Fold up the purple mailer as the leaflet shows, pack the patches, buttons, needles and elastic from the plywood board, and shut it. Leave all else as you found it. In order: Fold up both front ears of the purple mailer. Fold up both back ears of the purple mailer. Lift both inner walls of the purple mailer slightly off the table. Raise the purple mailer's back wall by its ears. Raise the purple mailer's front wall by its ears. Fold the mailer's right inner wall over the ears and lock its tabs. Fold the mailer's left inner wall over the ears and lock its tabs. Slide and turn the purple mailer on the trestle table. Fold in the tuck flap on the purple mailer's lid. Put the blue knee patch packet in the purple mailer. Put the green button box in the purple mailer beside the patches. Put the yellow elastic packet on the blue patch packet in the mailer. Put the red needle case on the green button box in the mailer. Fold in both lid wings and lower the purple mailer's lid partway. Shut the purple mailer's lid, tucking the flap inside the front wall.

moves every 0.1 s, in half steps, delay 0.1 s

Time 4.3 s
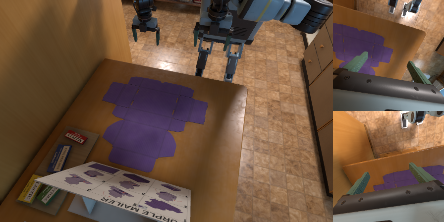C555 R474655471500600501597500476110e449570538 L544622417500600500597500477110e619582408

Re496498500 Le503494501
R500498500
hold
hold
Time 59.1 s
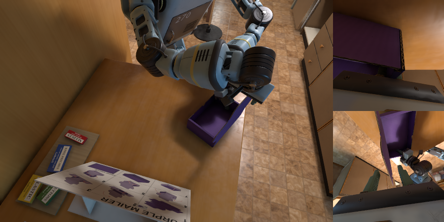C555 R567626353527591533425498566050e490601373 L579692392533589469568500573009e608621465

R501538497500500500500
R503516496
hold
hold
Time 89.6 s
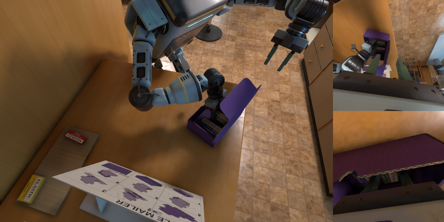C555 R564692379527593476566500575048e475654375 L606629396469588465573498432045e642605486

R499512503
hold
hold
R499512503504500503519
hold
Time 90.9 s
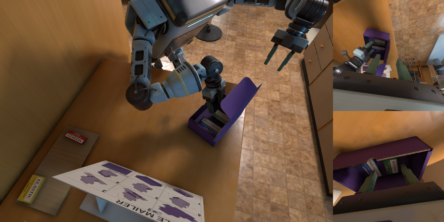C555 R558676383526593476567500574067e474648373 L606629396469588465573498432045e642605486

R415466401496536500500
R410484381495542498500
R406492383495540498500e409468514
R397492392495538498500e410464521
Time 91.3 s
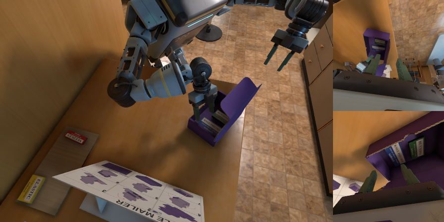C555 R540669361519592466584502554067e458641373 L606629396469588465573498432045e642605486

R386486410500534500500e409462528
R375482438505528502500
R371478457507522501500
R369478467509518500500
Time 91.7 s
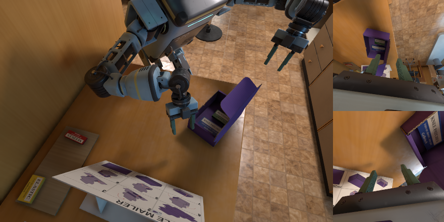C555 R514666344511593464595502533067e437633378 L606629396469588465573498432045e642605486

R365476469512518501500
R365476469512520501500
R368478470512520501500
R369478472512518501500
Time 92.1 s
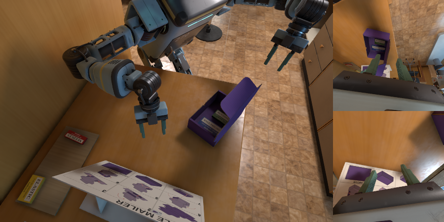C555 R485661336505595470598500519067e418620391 L606629396469588465573498432045e642605486

R366476471512518501500e462462549
R366476471512518501500e473478537
R367482468510518502500e480480532
R368494465505520502500e484478527
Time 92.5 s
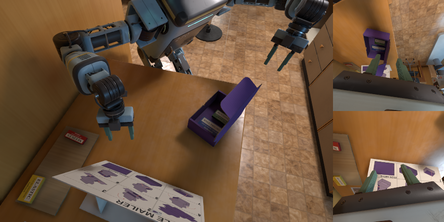C555 R456656329501598478600500506067e409611402 L606629396469588465573498432045e642605486

R370508465497520504500e486480527
R371522462488520503500e486482527
R370534460484520503500e487490524
R371538457480522505500
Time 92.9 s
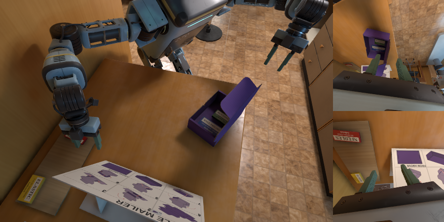C555 R428659321497597475600501490067e406607408 L606629396469588465573499432045e642605486

R373542457479520503500
R375542456479518503500
R380540453480514505500
R393538452481508507500
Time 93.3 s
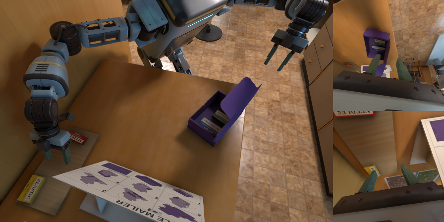C555 R400668311490592463597500476067e405608409 L606629396469588465573498432045e642605486

R404534453483504506500
R411532454483500506500
R427540459485500505500
R453552471490500503500
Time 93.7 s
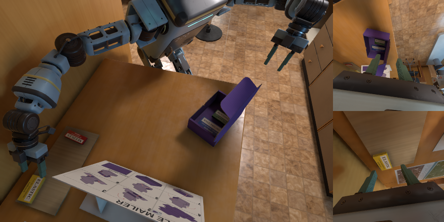C555 R379675302487587452597501474067e409615402 L606629396469588465573498432045e642605486

R476546483495500503500
R493522490
hold
R502500499
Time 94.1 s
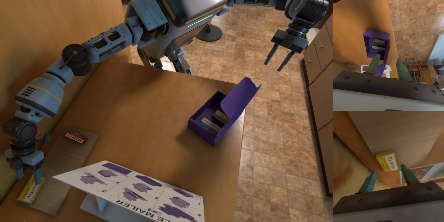C555 R374682298485585449596501474067e414621395 L606629396469588465573498432045e642605486

hold
R500510500500498500503
R501526497
R501534497
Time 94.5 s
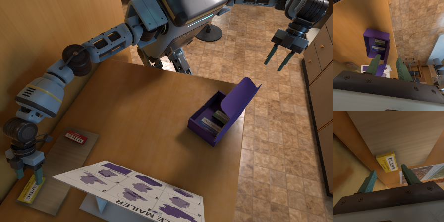C555 R374684298486585449597501474070e415621395 L606629396469588465573498432045e642605486

R501534497
R500528500
R502526499
R498518501
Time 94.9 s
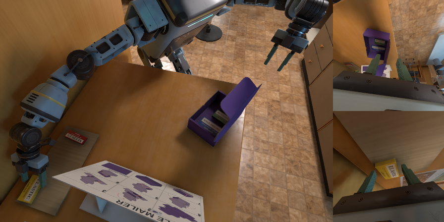C555 R374691298486585449597501475070e417625392 L606629396469588465573498432045e642605486

hold
hold
R500502500500498500460
R500502500500498500460
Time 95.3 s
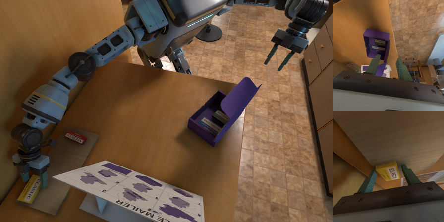C555 R374692298486585449597500475070e418626391 L606629396469588465573498432045e642605486

R500502500501500502460
R502502499501500502460
R500498500500500500490
R500478500500500500490
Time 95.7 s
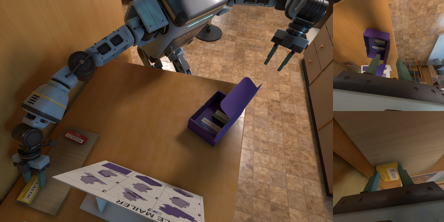C555 R374692298486585449597501475050e418626392 L606629396469588465573498432045e642605486

R503452501502500499490
R517424507505500497500
R537410518509502496500
R567416534519502493500
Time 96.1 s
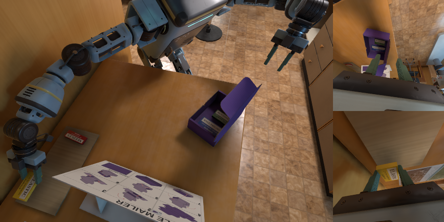C555 R377680299487586451597501475050e414621395 L606629396469588465573499432045e642605486

R596430547527502492500e472470540
R609438557529502491500
R612442564527502492500
R610448572525502492500
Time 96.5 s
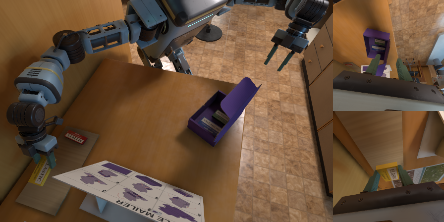C555 R397664310490594467596501473050e407613404 L606629396469588465573499432045e642605486

R610452576523502491500
R610456576521502492500
R614462572519500493500
R624478560511492495500e499498503
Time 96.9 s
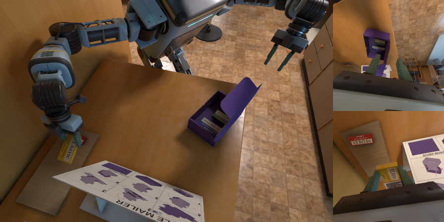C555 R420653326493598481596501471050e404608410 L606629396469588465573499432045e642605486

R635498546503482496500e502508495
R643514531494476496500e507514483
R646524523489472496500
R649528520488470497500
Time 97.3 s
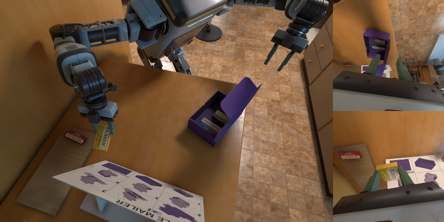C555 R449653335497598479599500484050e405609410 L606629396469588465573499432045e642605486

R646528519487470500500
R646528519487470500500
R646526519486472498500
R645526520486472498500
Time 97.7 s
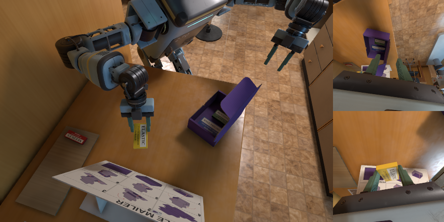C555 R480658340503595469600499506050e412614399 L606629396469588465573498432045e642605486

R645526520485470501500e576550426
R645526520485470501500e591554430
R645522521484470499500e594554437
R638526534488464499500e596548450
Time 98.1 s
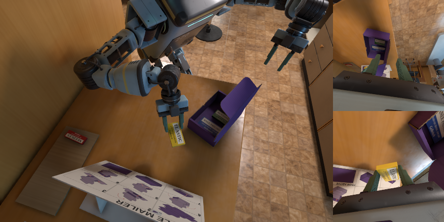C555 R512664345512591460596500528050e429626383 L606629396469588465573498432045e642605486

R631520551493458499500e592540461
R615514569497452499500e577530472
R595512579502448499500e562522481
R576508575504452500500
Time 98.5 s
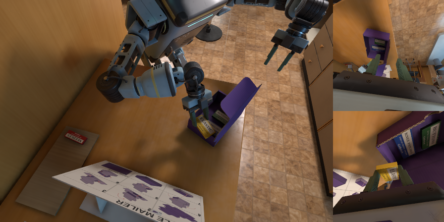C555 R539668357525589462582502558050e448635374 L606629396469588465573499432045e642605486

R556508562504462500500
R532504534503478501500
R510502511
hold
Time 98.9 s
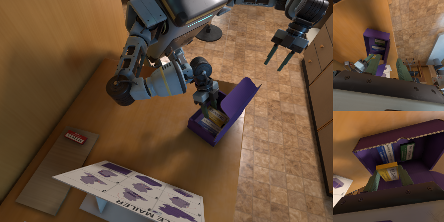C555 R549669368532590471566501575050e457638372 L606629396469588465573498432045e642605486

R500500500
R500502500
R500520504
R501540506
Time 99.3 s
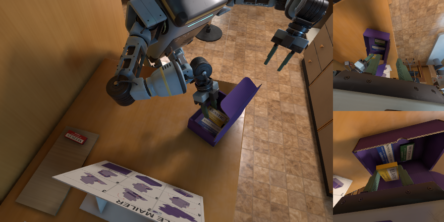C555 R549670368532590471566501575050e457638372 L606629396469588465573498432045e642605486

R502558504
R502568499
R503570496500498500500
R505562493
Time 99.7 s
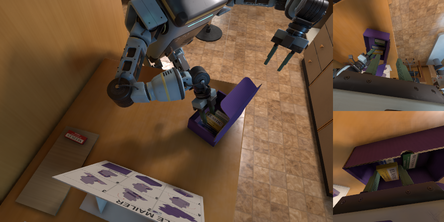C555 R549683369532590471566500575050e456643373 L606629396469588465573498432045e642605486

R505546496e500512504
R501530497
R498520501
hold
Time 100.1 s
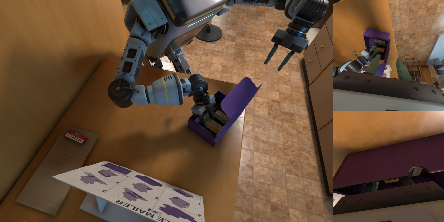C555 R550691368534589470565500576050e455646375 L606629397469588465573498432045e642605486

hold
R500512500
R500514500e503498501 L501502497e501498502
Re502492504 L501504497e502494504
Re501488506 Le502490504
